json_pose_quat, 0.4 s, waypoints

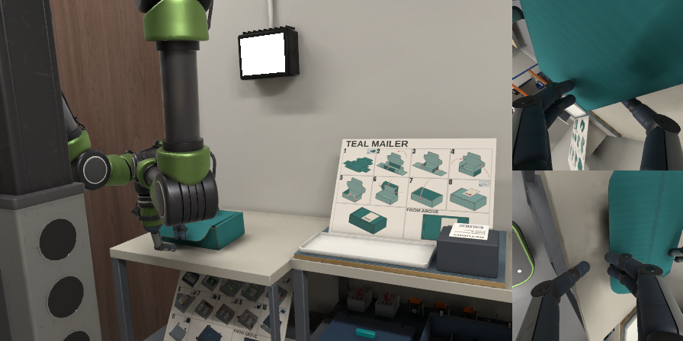R 370 82 44, 59 -1 -81, 81 -1 59, 23, tips 0 -20 145, 12 19 147, -12 21 147. L 563 79 78, -19 -62 -77, 82 33 -47, 64, tips 0 41 145, 12 -41 147, -12 -39 146. Base. Camera -515 -710 418, 85 50 -16, 50 -87 -6
{"right": {"position": [0.370, 0.082, 0.044], "rotation": [0.221, 0.676, 0.668, 0.219], "gripper": 0.023, "thumb": [0.000, -0.020, 0.145], "index": [0.012, 0.019, 0.147], "middle": [-0.012, 0.021, 0.147]}, "left": {"position": [0.563, 0.079, 0.078], "rotation": [0.078, 0.470, 0.813, -0.334], "gripper": 0.064, "thumb": [0.000, 0.041, 0.145], "index": [0.012, -0.041, 0.147], "middle": [-0.012, -0.039, 0.146]}, "base": [0.000, 0.000, 0.000]}

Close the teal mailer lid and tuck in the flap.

{"right": {"position": [0.382, 0.081, 0.046], "rotation": [0.233, 0.671, 0.664, 0.233], "gripper": 0.021, "index": [0.012, 0.018, 0.146], "middle": [-0.012, 0.019, 0.147]}, "left": {"position": [0.572, 0.080, 0.086], "rotation": [-0.004, 0.401, 0.827, -0.395], "gripper": 0.061, "thumb": [0.000, 0.040, 0.145], "index": [0.012, -0.037, 0.147], "middle": [-0.012, -0.036, 0.146]}}
